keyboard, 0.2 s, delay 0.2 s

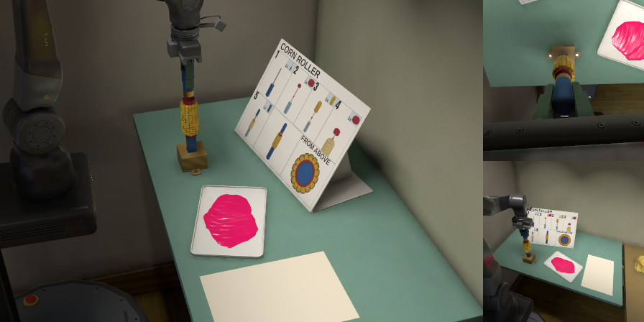R -139 864 1540, -1 100 0, 33 0 -94, 25. Base. Camera 1125, 0 59 81, 100 0 0

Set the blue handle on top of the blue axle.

> a1 f1 w1 x9
